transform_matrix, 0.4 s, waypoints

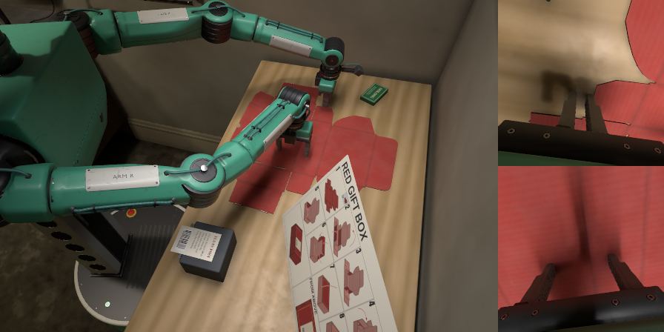R 665 143 15, 1 -1 -100, 95 -30 2, 79. L 792 362 12, -1 0 -100, -31 -95 0, 14. Base. Camera 618 -582 905, -9 59 -80, 100 3 -8
right matrix: 0.302 0.953 0.014 0.665 0.953 -0.301 -0.013 0.143 -0.008 0.017 -1.000 0.015; gripper: 0.079
left matrix: 0.951 -0.308 -0.005 0.792 -0.308 -0.951 -0.001 0.362 -0.004 0.003 -1.000 0.012; gripper: 0.014
base: 0.000 0.000 0.000

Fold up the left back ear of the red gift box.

right matrix: 0.303 0.953 0.029 0.664 0.953 -0.302 -0.021 0.143 -0.011 0.034 -0.999 0.007; gripper: 0.080
left matrix: 0.951 -0.310 -0.005 0.792 -0.310 -0.951 -0.002 0.355 -0.004 0.004 -1.000 0.021
